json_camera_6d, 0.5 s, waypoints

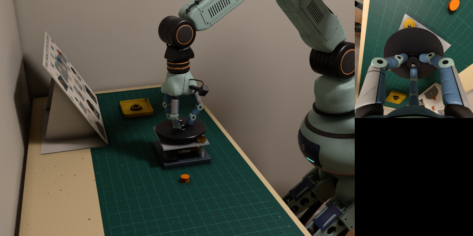R 9 13 1294, 4 91 40, -97 13 -20, 31, tips 0 -24 146, 19 11 146, -21 12 146. Base. Camera 621, -3 -92 -40
{"arm": {"position": [0.009, 0.013, 1.294], "rotation": [0.232, 0.383, -0.894, -0.972, 0.129, -0.197], "gripper": 0.031, "thumb": [0.000, -0.024, 0.146], "index": [0.019, 0.011, 0.146], "middle": [-0.021, 0.012, 0.146]}, "base": [0.000, 0.000, 0.000]}

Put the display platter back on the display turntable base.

{"arm": {"position": [0.009, -0.002, 1.284], "rotation": [0.249, 0.380, -0.891, -0.968, 0.136, -0.212], "gripper": 0.033, "thumb": [0.000, -0.024, 0.147], "index": [0.021, 0.012, 0.147], "middle": [-0.021, 0.013, 0.147]}, "base": [0.000, 0.000, 0.000]}
